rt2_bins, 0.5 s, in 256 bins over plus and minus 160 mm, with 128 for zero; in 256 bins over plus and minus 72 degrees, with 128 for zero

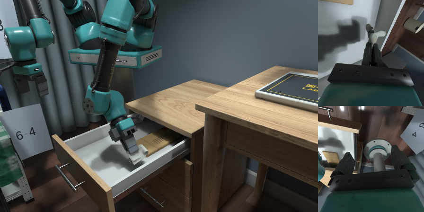R 585 20 751, 0 0 -100, 0 -100 0, 94. L 553 419 569, 23 57 -79, 29 74 61, 5. Camera 1087 784 1011, -83 -39 -40, -42 91 -3

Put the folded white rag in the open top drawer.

0 128 128 128 128 128 128 0 118 102 101 128 128 128 255
